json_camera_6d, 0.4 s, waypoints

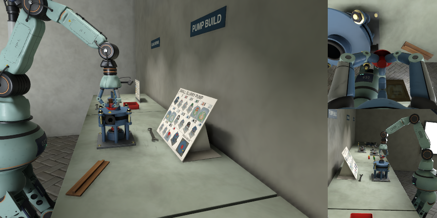R -241 -8 950, 0 98 21, -24 20 -95, 17, tips 0 -17 132, 14 7 132, -15 8 132. Base. Camera 1258, 1 -98 -22
{"arm": {"position": [-0.241, -0.008, 0.950], "rotation": [0.972, 0.053, -0.231, -0.237, 0.202, -0.950], "gripper": 0.017, "thumb": [0.000, -0.017, 0.132], "index": [0.014, 0.007, 0.132], "middle": [-0.015, 0.008, 0.132]}, "base": [0.000, 0.000, 0.000]}

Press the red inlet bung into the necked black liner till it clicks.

{"arm": {"position": [-0.255, -0.056, 1.033], "rotation": [0.969, 0.064, -0.240, -0.249, 0.204, -0.947], "gripper": 0.003, "thumb": [0.000, -0.011, 0.128], "index": [0.004, 0.002, 0.125], "middle": [-0.005, 0.003, 0.125]}, "base": [0.001, 0.000, 0.000]}
